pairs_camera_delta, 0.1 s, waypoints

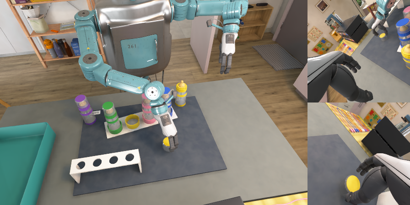R 64 155 777, 5 69 72, 35 66 -66, 63, tips 15 8 125, 21 86 125, 4 86 125. L 304 -164 833, 5 69 72, 10 -72 68, 66, tips 15 -6 124, 21 -87 125, 4 -87 125. Base. Camera 734, -5 -69 -72

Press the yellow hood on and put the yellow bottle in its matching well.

R: position x=+1 y=+17 z=+19 rotation rx=+0.3 ry=-0.1 rz=-0.3 grip=+1 thumb thumb_x=+0 thumb_y=+0 thumb_z=+0 index index_x=+0 index_y=+1 index_z=+0 middle middle_x=+0 middle_y=+1 middle_z=+0 | L: position x=+0 y=+0 z=+0 grip=-1 thumb thumb_x=+0 thumb_y=+0 thumb_z=+0 index index_x=+0 index_y=-1 index_z=+1 middle middle_x=+0 middle_y=+1 middle_z=+0 | base forward=+0 left=+0 turn_left=+0.0
